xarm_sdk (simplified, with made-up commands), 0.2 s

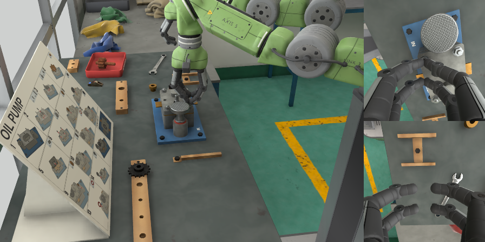R 444 -432 110, 0 0 -100, 100 1 0, 18, tips 18 -17 131, 18 17 130, -18 17 130, -18 -17 130. L 455 -80 93, 0 0 -100, 96 -28 0, 0, tips 18 6 146, 18 -8 146, -18 -6 146, -18 6 146. Base. Camera 584 834 606, -10 -84 -54, -99 12 -2
right.set_servo_cartesian([444.3, -432.3, 110.2, 179.9, 0.0, 90.6])
right.set_gripper_position(121)
right.move_thumb(18.2, -17.0, 130.9)
right.move_index(18.4, 17.0, 130.3)
right.move_middle(-18.4, 17.1, 130.5)
right.move_ring(-18.4, -17.0, 130.5)
left.set_servo_cartesian([455.2, -79.9, 93.3, 179.9, 0.0, 74.0])
left.set_gripper_position(0)
left.move_thumb(18.3, 5.8, 145.6)
left.move_index(18.4, -8.3, 146.0)
left.move_middle(-18.4, -5.8, 145.8)
left.move_ring(-18.4, 5.5, 145.9)
base.move(0.0, 0.0, 0.0)

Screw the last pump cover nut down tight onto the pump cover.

right.set_servo_cartesian([444.8, -432.5, 109.8, 180.0, 0.0, 90.6])
right.set_gripper_position(122)
right.move_thumb(18.2, -17.3, 130.8)
right.move_index(18.4, 16.5, 130.4)
right.move_middle(-18.4, 16.6, 130.7)
right.move_ring(-18.4, -16.5, 130.5)
left.set_servo_cartesian([455.1, -79.9, 91.7, 180.0, 0.0, 73.2])
left.move_thumb(18.3, -2.5, 141.9)
left.move_index(18.4, 7.2, 138.9)
left.move_middle(-18.4, 8.7, 138.7)
left.move_ring(-18.4, -8.9, 138.8)
base.move(0.1, 0.1, 0.0)
